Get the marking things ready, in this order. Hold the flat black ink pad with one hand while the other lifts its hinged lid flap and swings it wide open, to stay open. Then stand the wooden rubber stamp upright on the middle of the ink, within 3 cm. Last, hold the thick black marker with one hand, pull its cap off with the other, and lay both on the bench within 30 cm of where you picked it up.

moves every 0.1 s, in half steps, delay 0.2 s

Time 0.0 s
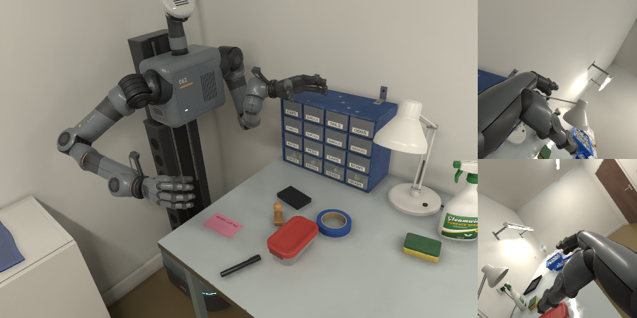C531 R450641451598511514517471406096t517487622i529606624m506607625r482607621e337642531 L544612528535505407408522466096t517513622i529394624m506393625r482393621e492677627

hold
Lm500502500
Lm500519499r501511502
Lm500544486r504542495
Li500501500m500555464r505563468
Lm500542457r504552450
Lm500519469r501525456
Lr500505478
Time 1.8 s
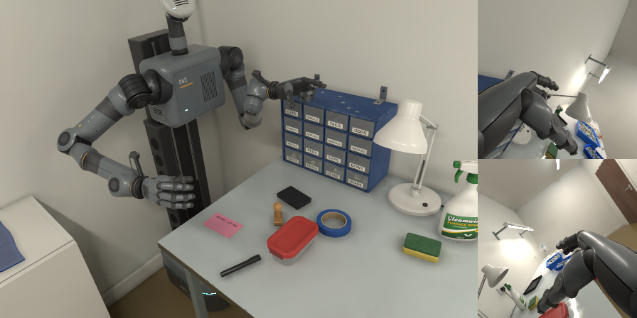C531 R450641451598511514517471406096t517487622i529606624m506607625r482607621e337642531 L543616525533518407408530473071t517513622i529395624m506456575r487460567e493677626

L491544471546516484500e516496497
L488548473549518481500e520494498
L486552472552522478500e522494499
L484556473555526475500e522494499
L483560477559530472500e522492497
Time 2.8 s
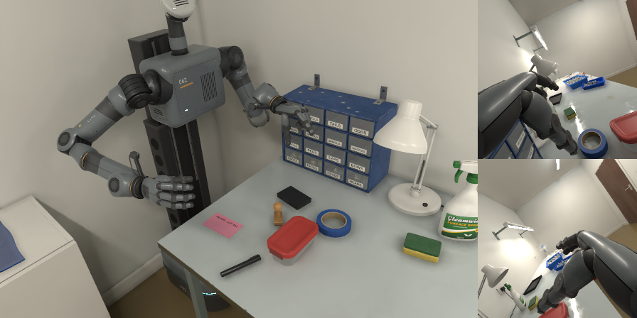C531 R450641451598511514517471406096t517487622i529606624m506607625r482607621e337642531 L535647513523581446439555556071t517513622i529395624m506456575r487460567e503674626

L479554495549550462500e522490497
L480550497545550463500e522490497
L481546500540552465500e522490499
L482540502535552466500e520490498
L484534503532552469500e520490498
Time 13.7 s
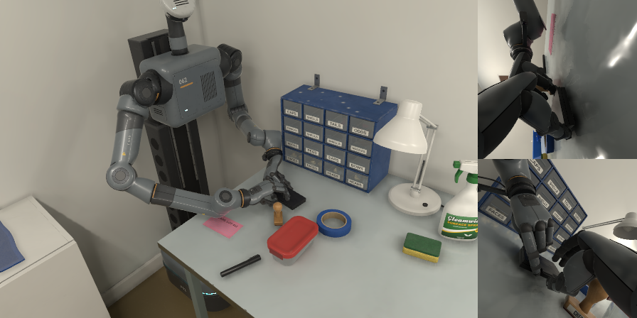C531 R515703509562575523570434526031t517523623i526570625m506571625r485571621e386660497 L520708524550570450563510577043t515493626i527412627m506455564r486457557e479676647

hold
R500504500
R500510500
R502512501
R502510501
R500510500
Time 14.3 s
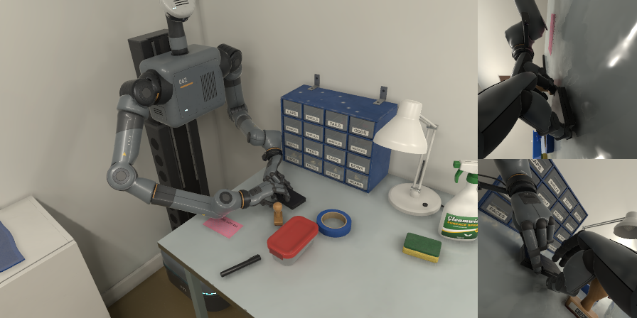C531 R515705509562575524570434526031t517523623i526570625m506571625r485571621e386660498 L520709524550570450563510577043t515493626i527412627m506455564r486457556e479676647

R500500500
hold
hold
hold
hold
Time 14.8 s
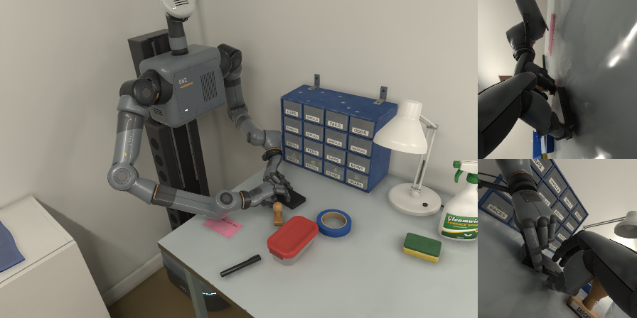C531 R515705509562575523570434526030t517524623i526570625m506571625r485571621e387661498 L520709524550570450563510577043t515493626i527412627m506455564r486457556e479676647

Lt507461495
Rt499498501
R499498502
R503496503497500501500
R507496505
R509496505t500499500
R510498508t501500500
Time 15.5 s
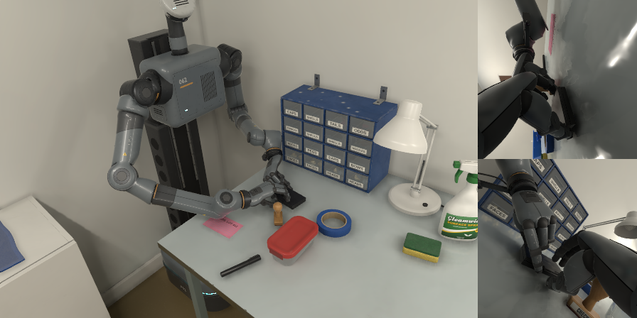C531 R515705509561575523571434526031t516523624i526570625m506571625r485571621e387660498 L520708524550570450563510577043t516493626i527412626m506455564r486457556e479676647

R510500508t501501500
R508500507
R508500507
R508500507
R508500507
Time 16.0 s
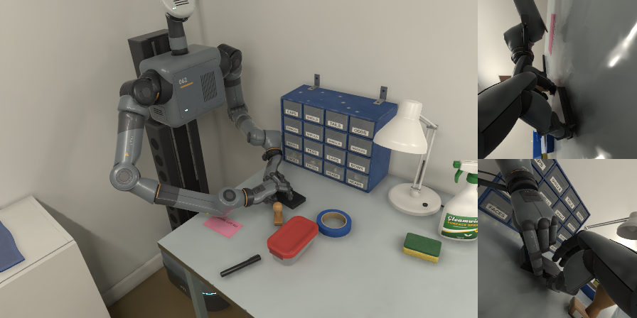C531 R518704511561576523571435527032t517523624i526570625m506571625r485571621e389661498 L520708524550570450563510577043t517493626i527412626m506455564r486457556e479676647

R511500506
R511500506t500501499
R498500499 L500500500
Rt500503499
hold
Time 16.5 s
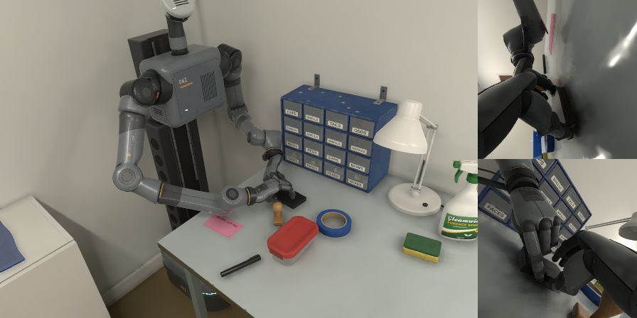C531 R520705512561576523571435527033t517521624i526570625m506571625r485571621e391661498 L520708524551570450563510577044t517494626i527413626m506455564r486457556e479676647

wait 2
Rt500503500
Lt504460495
L500502500
L500506500
R498500499 L500510500
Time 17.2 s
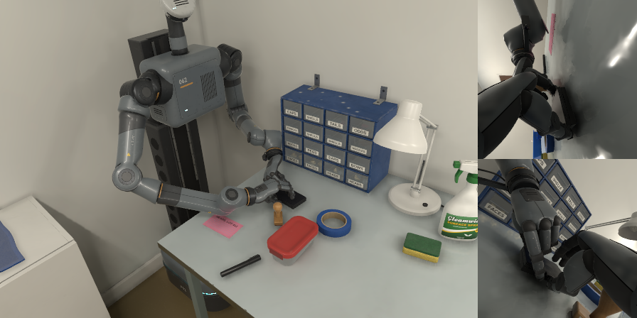C531 R520705512561576523571435527032t517522624i526570625m506571625r485571621e390661498 L520708524550570450563510577044t517494626i527412626m506455564r486457556e479676647

L499514502
Rt501504500 L499516502
R501498498502500501500 L500518500
R503494499 L500520500
R504492501t502504499
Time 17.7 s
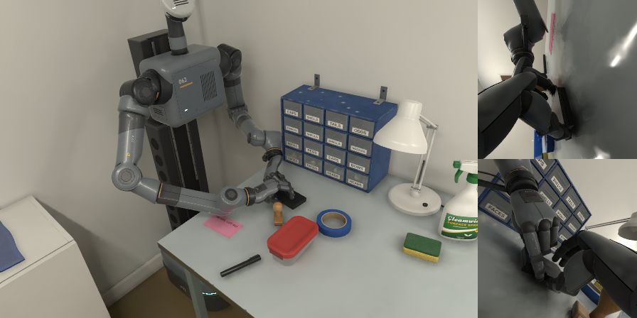C531 R519705512561576523571435527032t516522624i526570625m506571625r485571621e390661498 L520709524551569449563511577043t514493626i527412626m506455564r486457556e479676647

R504490501 Lt505459495i497542491
R504488501t502506498
R506486502t502508498
R506488502
R506492502t502509499 L500516500
